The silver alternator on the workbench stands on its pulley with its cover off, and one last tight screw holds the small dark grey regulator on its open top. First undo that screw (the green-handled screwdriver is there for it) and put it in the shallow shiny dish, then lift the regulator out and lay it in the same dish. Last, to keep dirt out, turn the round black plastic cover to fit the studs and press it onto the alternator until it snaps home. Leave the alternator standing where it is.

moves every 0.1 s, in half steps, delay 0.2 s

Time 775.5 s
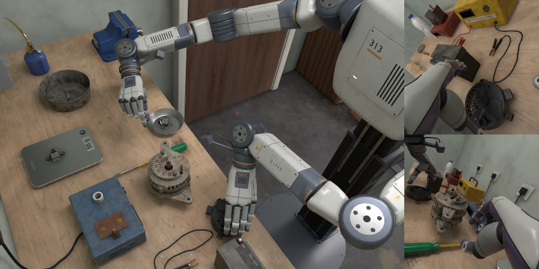C550 R467694426529584454500452412020t515523625i515572626m506543574r490540566l478539559e525651492 L531707361500600500510500599096t515528614i521378615m504378615r487378612l472383592e590652326

L500512500500494500500
L500524500500488500500t500499500i500501500e497504512
L502538501500482500500e495508517
L502546501500482500500i500502501r500502501l499500500
L502548501500486500500t500496502i500504502m500501501l499500500
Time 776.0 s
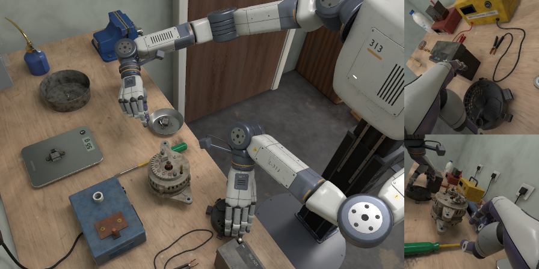C550 R467694426529584454499452412020t515523625i515572626m506543574r490540566l478539559e525651492 L531710361500600500505500600096t515528614i521379615m504378615r487378612l472383592e590653327

L500542500500492500500t500498501i500502501m500503502r500502502l500501501
L500534500t500493503i500503501m500502501r500501501
L500526500t500501500i500499499m500501500
L500516500t500494502i500503501m500502500
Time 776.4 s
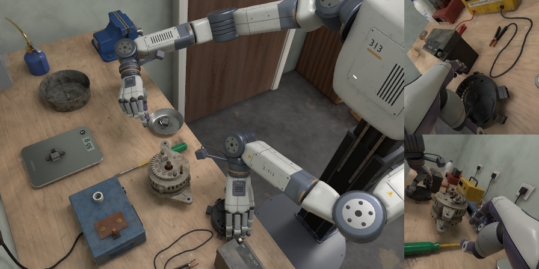C550 R467695426529584454499452412020t515523625i515572626m506543574r490540566l478539559e525651492 L531720361500600500497500600096t515524616i521382616m504380617r488380614l472384594e590657331

Lt500489505i500506503m500504501
Lt501485506i500508504m500504502
Lt500506498i500496499m500498501
Lt500512494
